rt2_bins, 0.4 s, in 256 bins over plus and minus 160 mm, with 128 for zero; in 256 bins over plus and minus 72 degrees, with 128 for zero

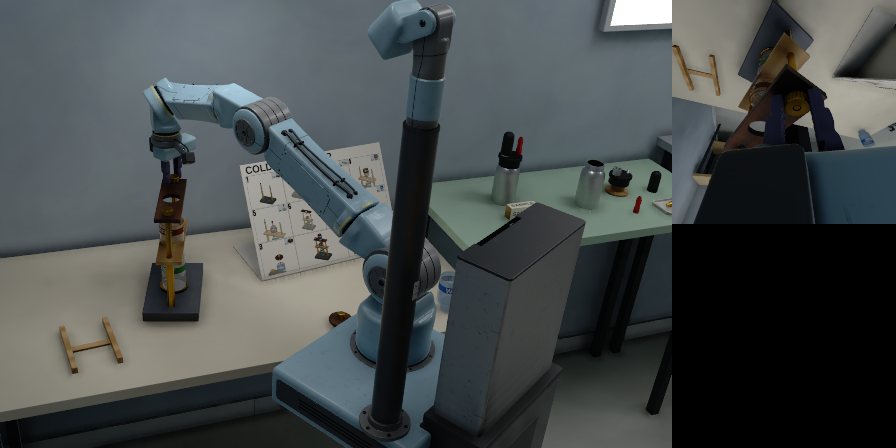R 754 -24 293, 0 -1 -100, 8 -100 1, 24. Base. Camera -628 1089 1159, 54 -69 -49, -76 -64 6

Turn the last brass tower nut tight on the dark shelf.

0 131 128 128 128 128 100 254 128 128 128
